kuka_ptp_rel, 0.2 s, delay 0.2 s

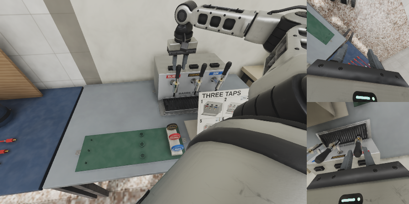R joints 108 81 -106 95 90 -92 48, 399 -478 1039, 0 -6 -100, 57 82 -5, 32. L joints 116 78 -88 121 110 -111 46, 320 330 1159, 1 0 -100, 0 100 0, 61. Torso joints 469. Base. Head -42 47. Camera 100 -53 1341, 51 -45 -73, -66 -75 0

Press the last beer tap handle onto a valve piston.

R: PTP_REL {A1 -0.34, A2 0.03, A3 -0.14, A4 -0.13, A5 0.14, A6 0.48, A7 -0.15}
